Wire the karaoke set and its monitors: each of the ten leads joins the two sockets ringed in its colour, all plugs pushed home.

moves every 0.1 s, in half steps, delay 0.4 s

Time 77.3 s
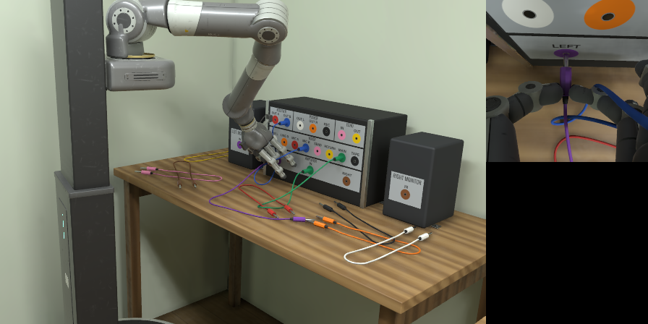C515 R526634726544582537564500423007t500483659i530594677m500512661r470594677e516508633

Rt500521485m500467475
Rt500522485m500466474
R508498504497500503500
R511498507494500507500
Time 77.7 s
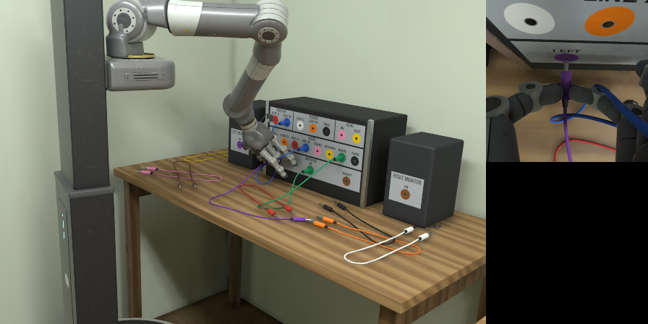C515 R526634727545581537564500423006t500483659i530594677m500512662r470594677e516509633

R509498507494500507500
R507502506496502506500
hold
R503504501501500497500
R504504499502500495500
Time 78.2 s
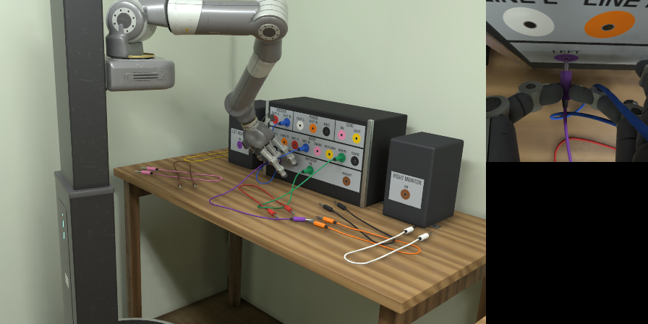C515 R527634727542583535564500423006t500483659i530594677m500512662r470594677e516505637

R503500497505500496500
R504500499502500499500
R503500501498500501500
hold
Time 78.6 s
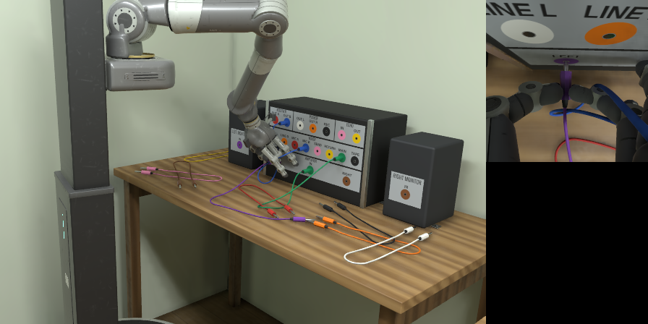C515 R527634727542584535563500423006t500483659i530594677m500512662r470594677e516505637

hold
R500500500
hold
hold
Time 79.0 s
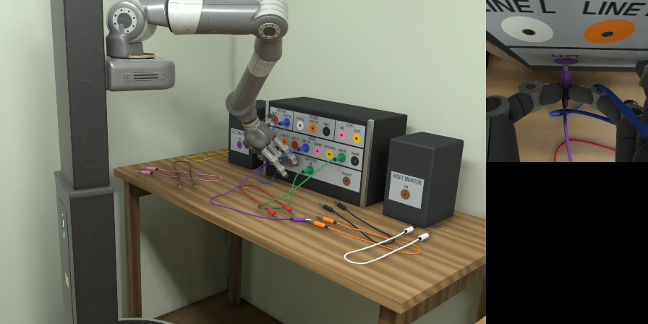C515 R527634727543583535564500423006t500483659i530594677m500512662r470594677e516506636

hold
Rt500523484m500466473
Rt500519487i500506497m500471479r500506497
Rt500510493i500519490m500486490r500517491
Rt500501498i500522487m500501497r500522487
Rt500499498i500519487m500504498r500519487
Ri500514489m500504499r500515488
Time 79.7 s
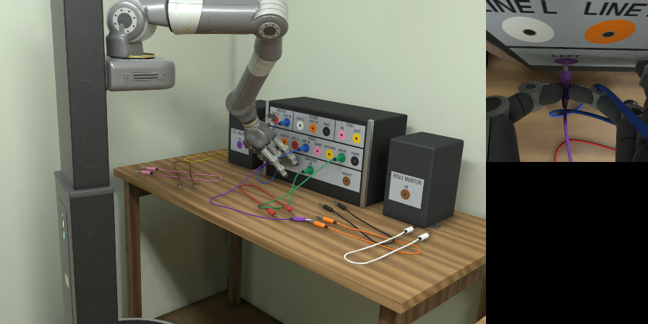C515 R527634727543583535564500423006t500483659i530595676m500512662r470595676e516506636

Ri500509492r500513489
Rm500501500r500510491
Rr500506494
R493494494r500503497
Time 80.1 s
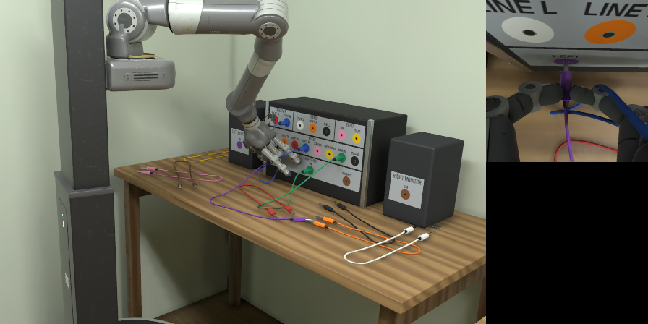C515 R527634727543583535563500423010t500482658i530619661m500515660r470619661e516506636

R486488486500498500500i500501500r500501499
R480492482500496500500r500500501
R475502479500496500500r500498502
R478512482500496500500r500497503
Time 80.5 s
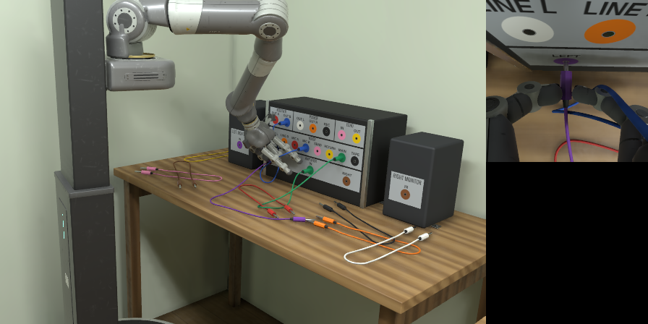C515 R527633727543583535563500423011t500482657i530624657m500516660r470628653e516505636

R484518487
R491514493
hold
hold
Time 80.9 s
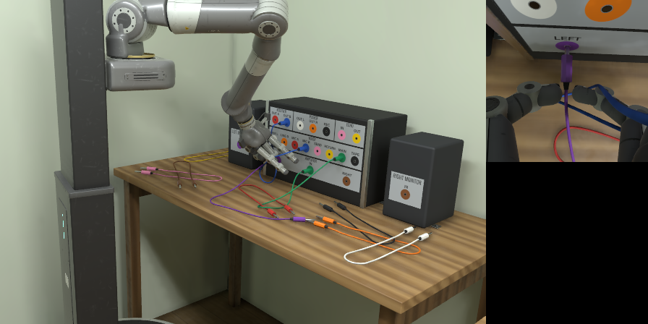C515 R522633723542583536565500424011t500482657i530625657m500516660r470627655e516505633

Rt500502501m500498500r500501499
Rt500504501m500495500
Rt500505500r500501499
Rt500505500m500495500
Rt500504500m500495500
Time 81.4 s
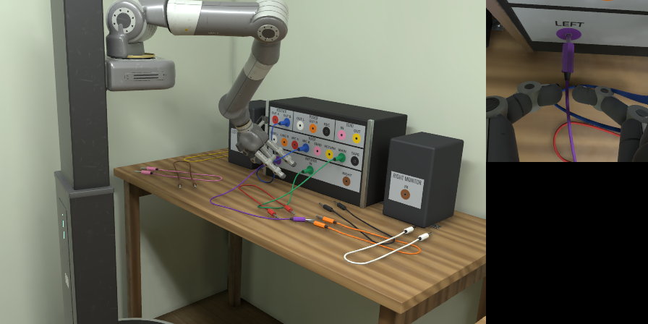C515 R521635722542583537566500425011t500482657i530625657m500516660r470624658e515507632

Rt500504500m500495500
Rt500504500m500495500
R506500504t500505499m500494499
R512500510t500502498m500495497
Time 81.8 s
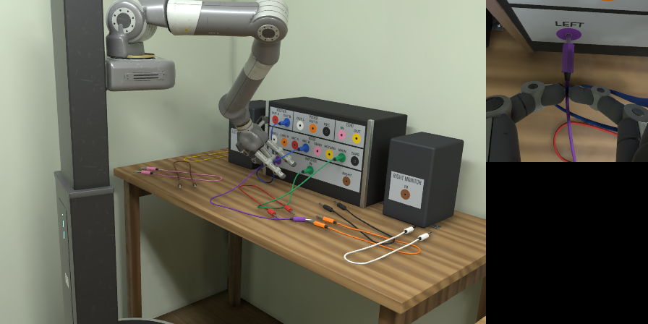C515 R521635722542583537566500425002t500486658i530625657m500511660r470623659e515507632

R518498515t500510493i500497503m500482489r500499501
R524498519t500517487i500493506m500472479r500495504
R527498522t500521485i500491508m500468474r500492507
R533498526i500492506m500468475r500492507e502496516
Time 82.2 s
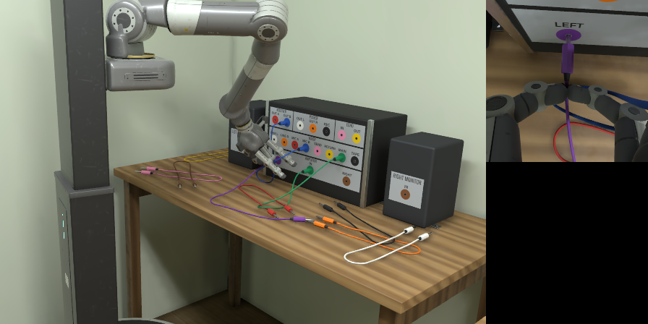C515 R521635722542583536566500425000t500489659i530625657m500509661r470623659e516507632

R525500521i500492506r500492506e501498515
Ri500493505r500493505e500500506
hold
hold
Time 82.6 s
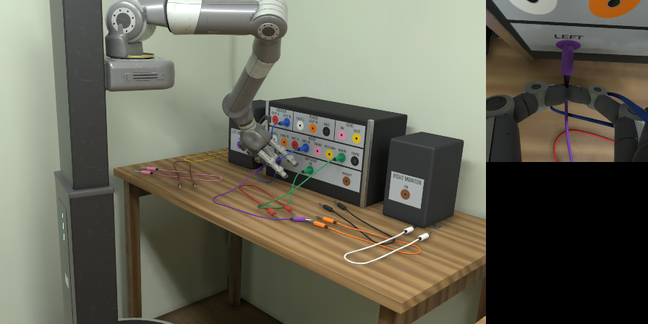C515 R524636725541584536566500425000t500490657i530616665m500509660r470616665e516506635

R508498505i500503498m500468476
R500500500t500514490i500505496m500475482r500505496
R497502499t500501496i500510493m500493493r500510493
R495498498498498501500t500489500i500516488m500509499r500517487
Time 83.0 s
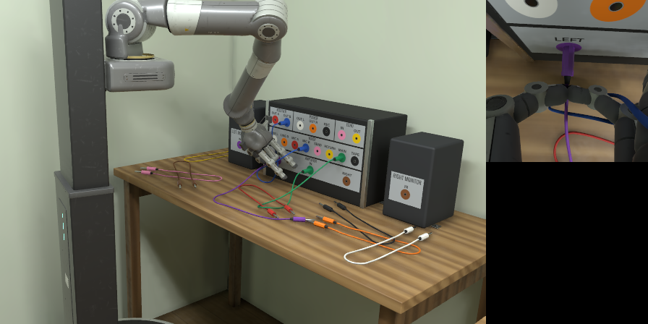C515 R524635725541584537566501425000t500490657i530606671m500509660r470607671e516507634

R485488493498496501500t500487500m500513500
R469474486499492503500t500488502m500515502r500508493
R457460478499490503500t500494501i500505496m500508501r500505495
R449452472497490503500i500505496m500502500r500504496e492452473
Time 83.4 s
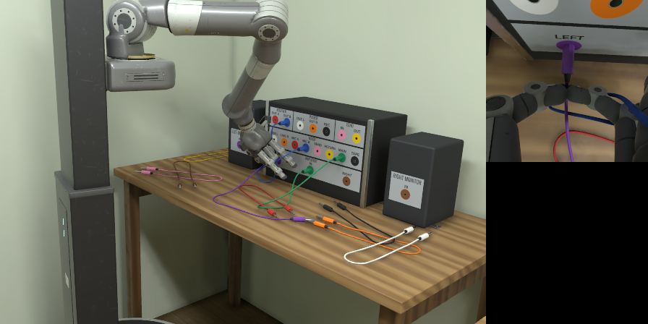C515 R523635724542583537566500425000t500487656i530614666m500509658r470614666e516507634

R444448470497490503500r500503497e489448472
R441448469497490503500m500499500
R444450470498492501500
R449456472496494501500r500503497
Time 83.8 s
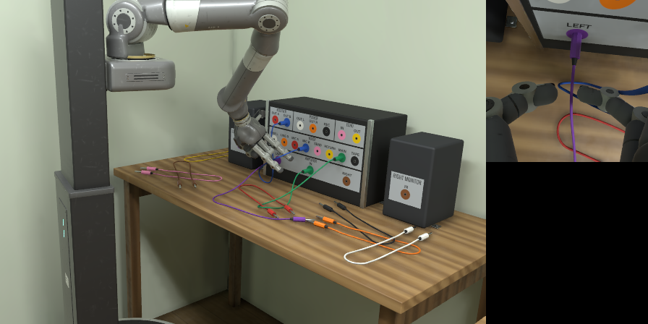C515 R516629721538584538570500429023t500476658i530622659m500523660r470620661e515501631

R455476470495500504500r500503497
R462498467496508506500r500503497
R476512464492518507500e503506501
R490516463487526511500r500505496e503500514
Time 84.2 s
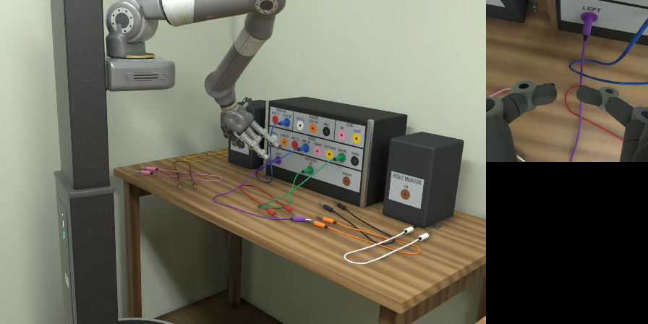C515 R503617714535585539575500434023t500476658i530623658m500522660r470618663e512489626

R503516467486530514500
R513514467488532513500r500506495
R519512465487532511500r500505496
R524510461489532511500r500505496
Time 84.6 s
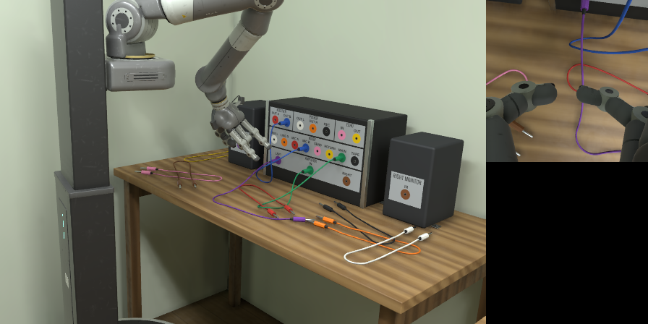C515 R496617705533590529566500425023t500476658i530623658m500522660r470616664e511486625

R528502455491532510500e491478488
R532494448493532509500
R534484436495534504500
R536478425497534497500r500502498e476462458
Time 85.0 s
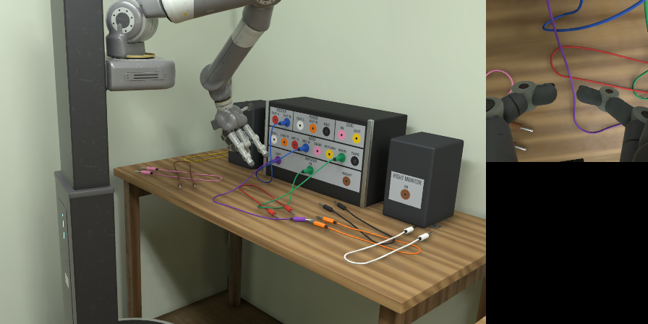C515 R500620696530594513546498411023t500476658i530623658m500522660r470623659e511482628

R537476418497534493500e473468446
R540478414496532491500e473474446
R543490415496532491500
R544506419496534491500r500503497
